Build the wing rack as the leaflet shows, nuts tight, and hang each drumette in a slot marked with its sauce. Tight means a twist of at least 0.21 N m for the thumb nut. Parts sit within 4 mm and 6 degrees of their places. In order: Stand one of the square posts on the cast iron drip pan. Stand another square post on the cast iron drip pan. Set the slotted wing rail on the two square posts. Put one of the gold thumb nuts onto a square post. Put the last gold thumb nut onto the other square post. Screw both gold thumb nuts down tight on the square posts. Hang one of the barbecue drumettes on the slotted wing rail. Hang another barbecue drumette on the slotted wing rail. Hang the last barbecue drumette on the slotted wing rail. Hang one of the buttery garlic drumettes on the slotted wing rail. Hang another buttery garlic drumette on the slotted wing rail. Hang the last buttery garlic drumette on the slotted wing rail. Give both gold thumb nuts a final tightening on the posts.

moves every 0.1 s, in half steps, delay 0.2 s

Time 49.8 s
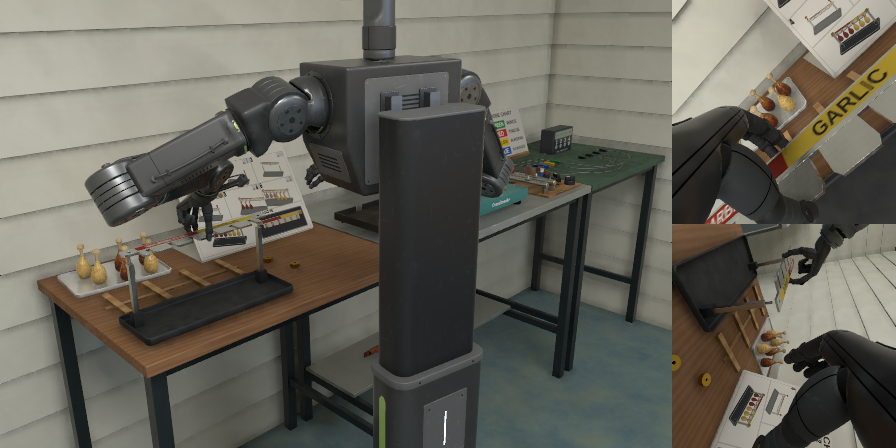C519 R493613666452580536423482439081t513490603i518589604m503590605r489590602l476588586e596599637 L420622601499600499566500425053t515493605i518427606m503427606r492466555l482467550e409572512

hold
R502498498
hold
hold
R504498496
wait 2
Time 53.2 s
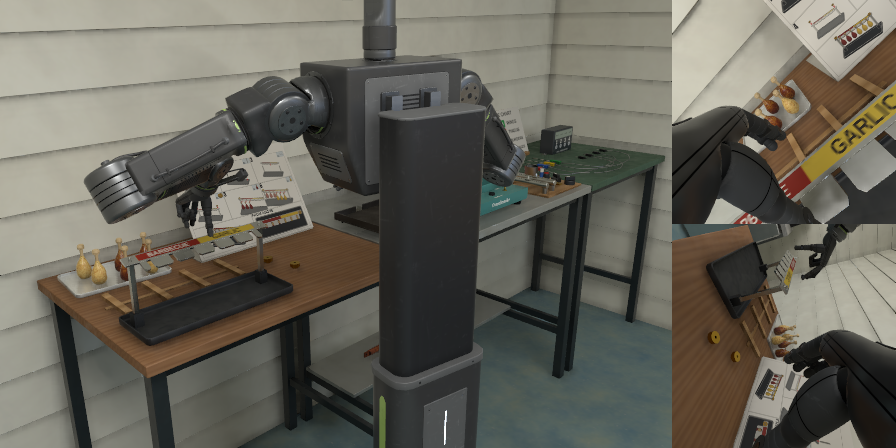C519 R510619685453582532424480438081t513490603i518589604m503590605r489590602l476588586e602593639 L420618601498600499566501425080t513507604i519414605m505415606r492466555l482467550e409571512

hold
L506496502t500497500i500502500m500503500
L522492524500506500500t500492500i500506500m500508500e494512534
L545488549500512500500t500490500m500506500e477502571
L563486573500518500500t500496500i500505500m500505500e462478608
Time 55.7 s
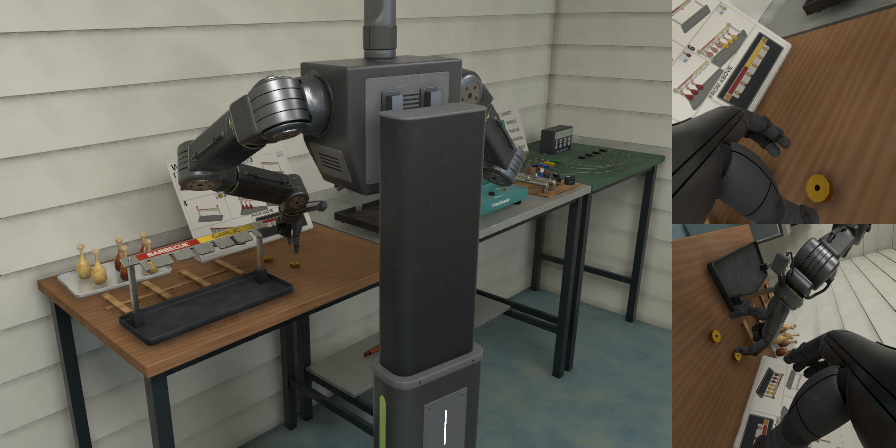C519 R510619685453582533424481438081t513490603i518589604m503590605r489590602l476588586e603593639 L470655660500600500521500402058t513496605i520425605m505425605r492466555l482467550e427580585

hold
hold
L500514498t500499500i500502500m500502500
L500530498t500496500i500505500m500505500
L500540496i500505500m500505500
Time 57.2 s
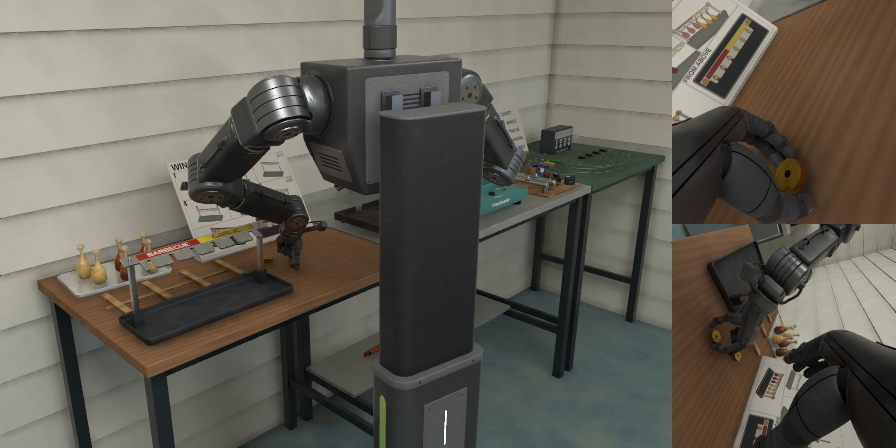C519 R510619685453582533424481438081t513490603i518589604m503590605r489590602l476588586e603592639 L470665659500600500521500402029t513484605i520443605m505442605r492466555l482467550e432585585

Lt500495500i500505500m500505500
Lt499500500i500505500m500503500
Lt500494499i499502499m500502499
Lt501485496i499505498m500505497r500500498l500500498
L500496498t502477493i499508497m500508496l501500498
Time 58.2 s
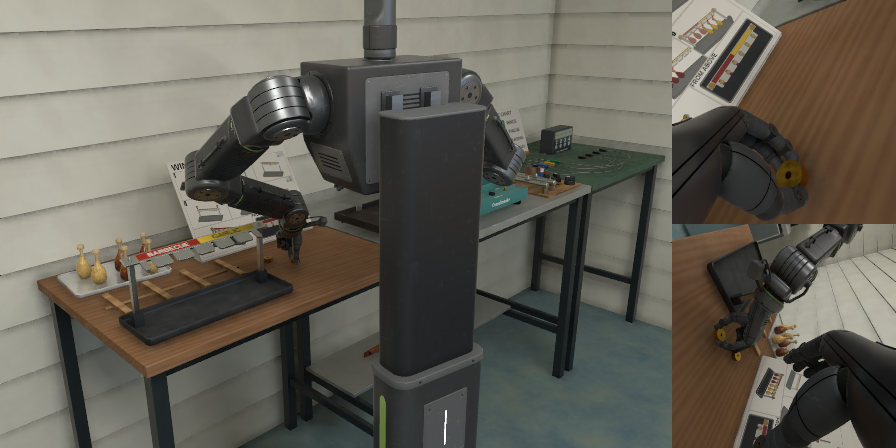C519 R510619685453582533424481438081t513490603i518589604m503590605r489590602l476588586e603592639 L470660659500600500521500402020t513479604i520447606m504446605r492466552l483467547e429583585

hold
Lr500500498l500499498
hold
hold
Lr500499499l500499499
Rr500499500
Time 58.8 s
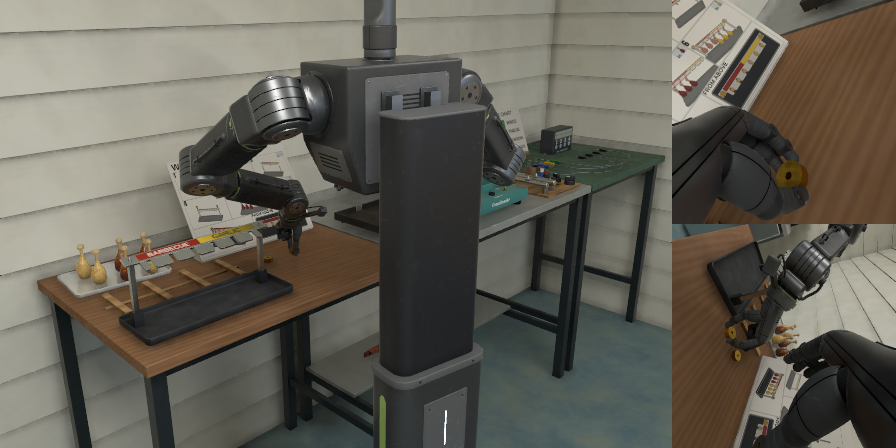C519 R510619685453582533424481438081t513490603i518589604m503590605r489590602l476588586e603592639 L470655660500600500521500402019t513479604i520447605m504447605r492466548l482465543e427581585

Ri501500500m501500500r500483501l501493503
Ri502500500r501456489l503469505
Rm502500500r502448464l506449488 Lt501479493r500499499
Rr502466456l505456464
Rr501489467l504479461
Rl501498478
Rr500500496l500501493
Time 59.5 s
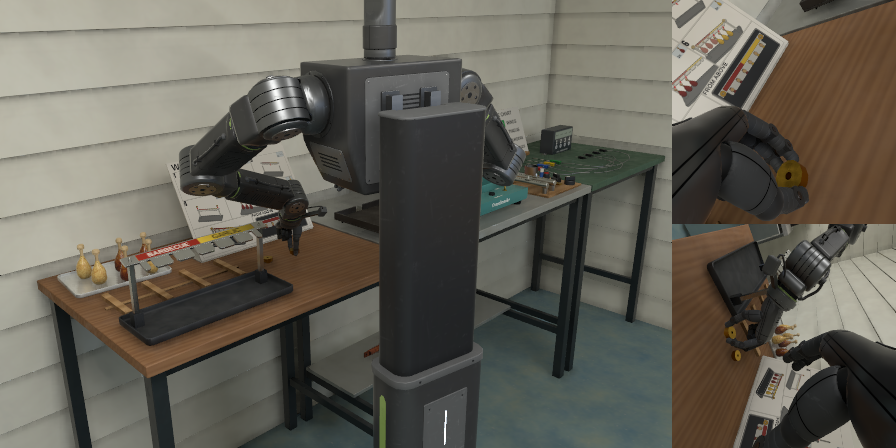C519 R510619685453582533424481438081t513490603i520589604m505590605r492534560l483532558e603592639 L470655660500600500521500402019t513479604i521447605m504447605r492465547l482465543e427581585

R496500496498502500500t500502501i500495501m500497500l500500498 L498494496e498492506
R476508492494508496500t500508501i500489501m500492500 L488468497500498500500e486478503
R451518486489514491500t500511501i500487501m500488500l500500499 L474438496500494502500e470462498
R421528480483522487500t500509501i500495500m500489500 L462408497500492500500e458448493
R404536475479528484500t500505500i500496500m500495500 L454392497500490500500e455438491
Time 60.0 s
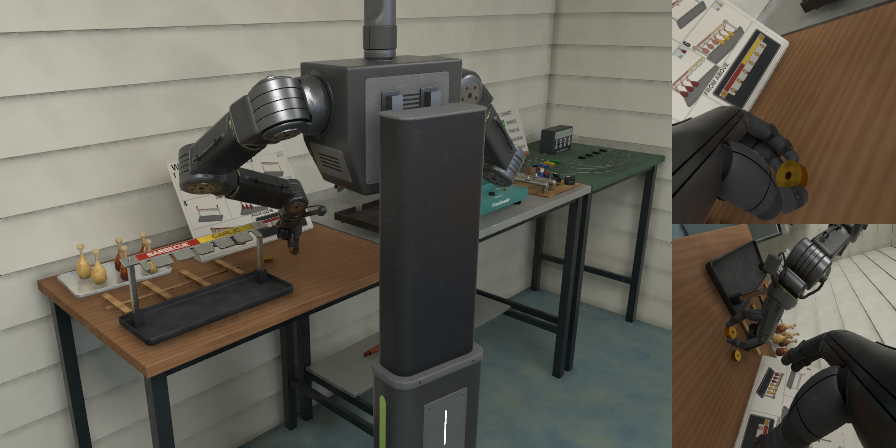C519 R508620684455583532422480441075t513495604i520580606m505584605r492534556l482533551e600594640 L469652659500600500522500402019t513479604i521447605m504447605r492465547l482465543e425578585

R394540472477532482500t500504500m500497500 L452382497500490500500e455434487
R390540470475534482500t500512500i500495500m500495499r500500499l500500499e393540504 L450378492500488500500e457432483
R390542470475534482500t500501500i501500500m500498500l501500500 L445382486498486500500e458434477
R390542470475534482500t500499500i500501500l501500500 L438390476498484500500e456436467
R390542470475534482500 L427404461498480500500e453444451
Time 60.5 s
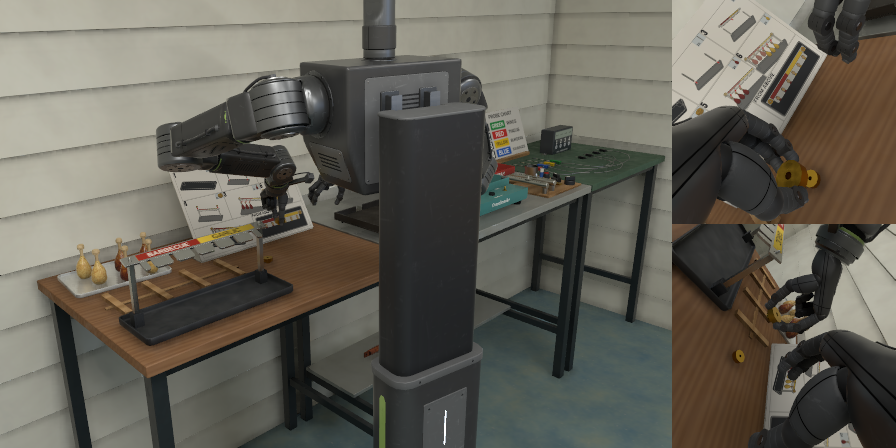C519 R486629679473593524408483464053t513507605i520573606m505573605r492534555l482533550e579602642 L458628659500600501530501405019t513479604i521447605m504447605r492465547l482465543e414563581

R390542472475534480500m500501500 L418420444500474500500e454456437
R390542472475532480500 L411444428500470500500e453452424
R394546472477532482500e380488494 L410464417500468500500e458454417
R410554476481528485500e400482497 L408482409498468500500e462466409
R431564481485522489500e418482494 L410492407498468500500e469482402
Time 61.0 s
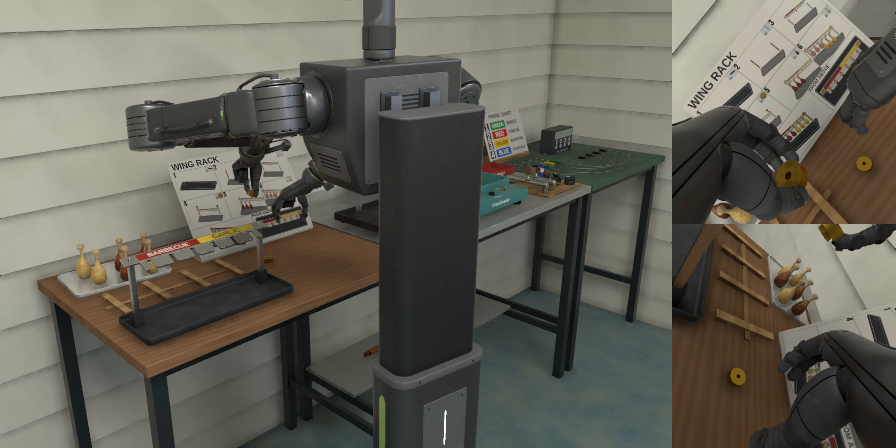C519 R460641673494600507400494494058t513504605i520575606m505575605r492534555l483533550e552604640 L439609646500600501549501413019t513479604i521447605m504447605r492465547l482465543e404552566

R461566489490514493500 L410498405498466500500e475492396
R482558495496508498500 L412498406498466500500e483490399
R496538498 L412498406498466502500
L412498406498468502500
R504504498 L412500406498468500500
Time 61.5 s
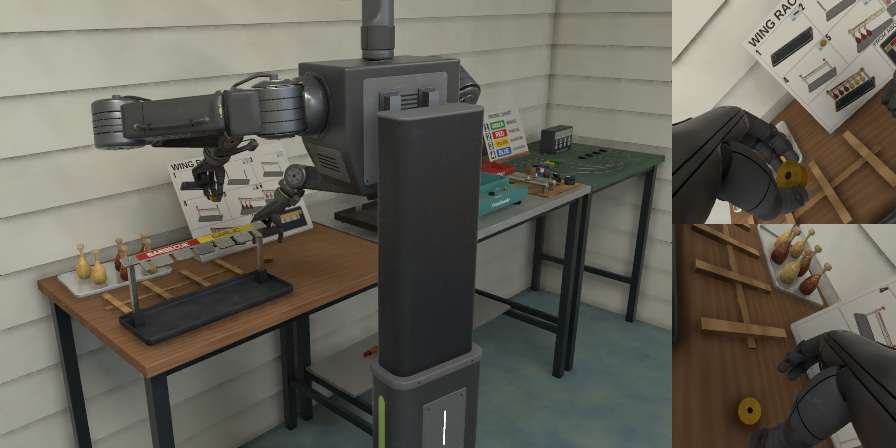C519 R450654670500600499400500504058t513504605i520575606m505575605r492534555l483533550e539602638 L420608628500600501568500426019t513479604i521447605m504447605r492465547l482465543e398549542

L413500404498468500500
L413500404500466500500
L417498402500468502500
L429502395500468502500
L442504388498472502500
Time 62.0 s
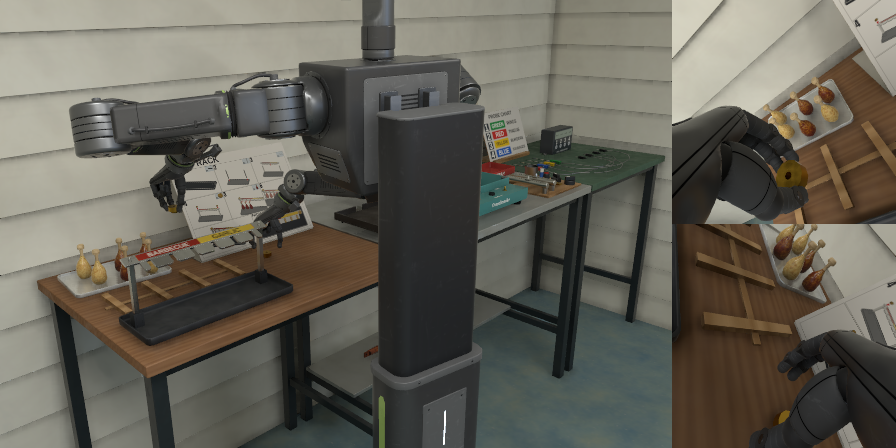C519 R450655670500600500400500505058t513504605i520575606m505575605r492534555l483533550e539602638 L397608604500600501585500448019t513479604i521447605m504447605r492465547l482465543e401547519

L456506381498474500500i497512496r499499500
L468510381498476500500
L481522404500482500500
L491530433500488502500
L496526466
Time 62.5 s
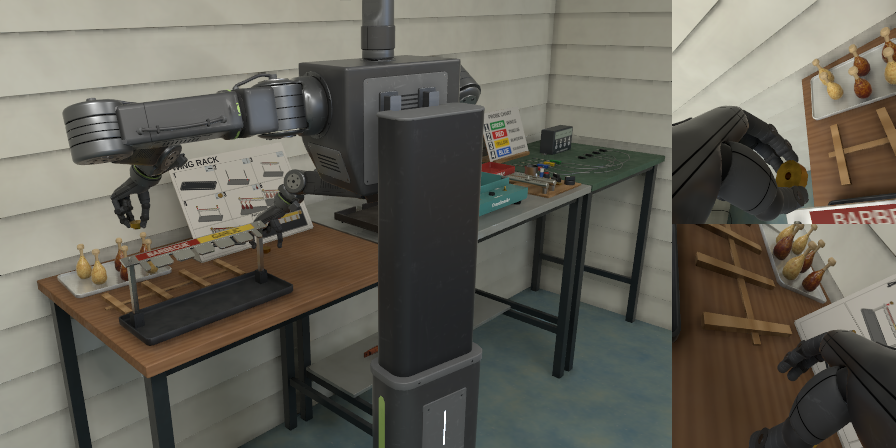C519 R450655670500600500400500505058t513504605i520575606m505575605r492534555l483533550e539602638 L387611578500600500594500466020t513479604i519447605m504446605r491464547l482465543e410544497

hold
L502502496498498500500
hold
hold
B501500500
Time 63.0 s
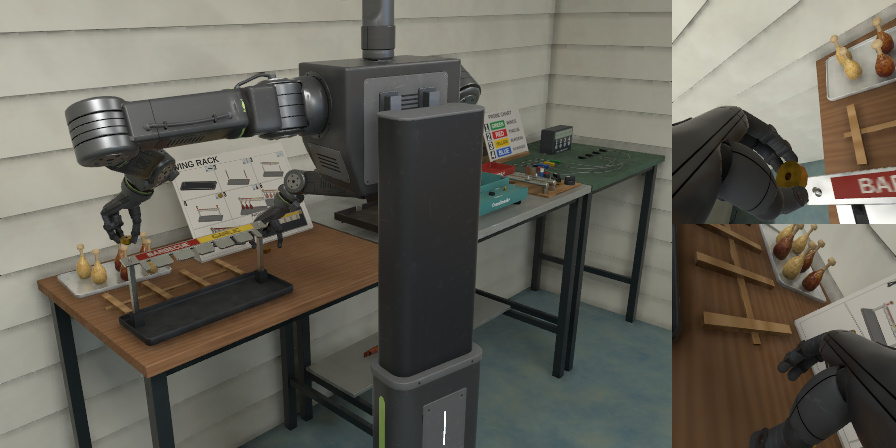C519 R450655670500600500400500505058t513504605i520575606m505575605r492534555l483533550e539602638 L386615574500600500595500468020t513479604i519447605m504446605r491464547l482465543e411543495

B508501500
B519502499
B527503499
B527504499
B519503499
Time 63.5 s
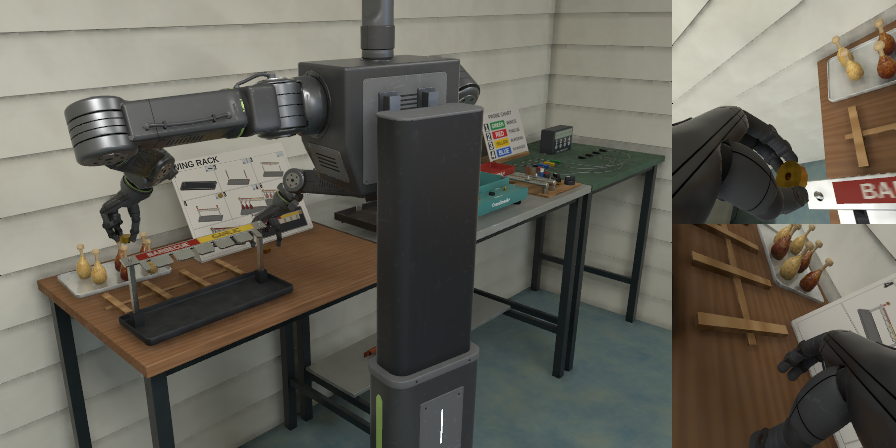C519 R446654675499600500400499505058t513504605i520575606m505575605r492534555l483533550e535602644 L382614579500600500595500469020t513479604i519447605m504446605r491464547l482465543e407543501

hold
hold
hold
hold
hold
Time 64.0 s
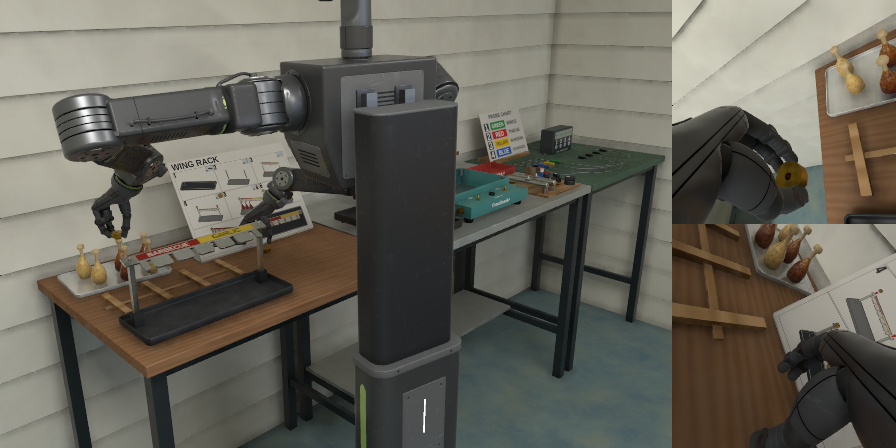C519 R443654678499600500400499505058t513504605i520575606m505575605r492534555l483533550e533602647 L379614582500600500595500468020t513479604i519447605m504446605r491464547l482465543e404543504

hold
hold
hold
Lt500479493i499511496
hold
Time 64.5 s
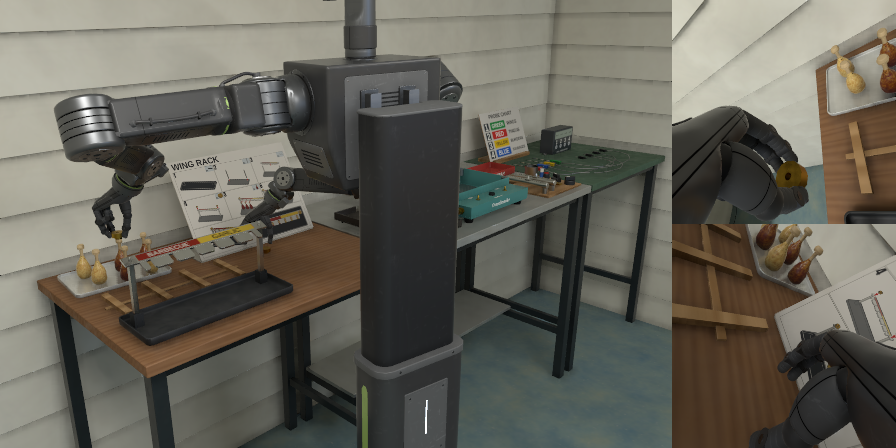C519 R442655680500600500400500505058t513504605i520575606m505575605r492534555l483533550e532602647 L378615584500600499595500468020t513479604i519447605m504446605r491464547l482465543e403543505

hold
hold
R507486515500510500500
R516472529500522500500
R523466544500534500500
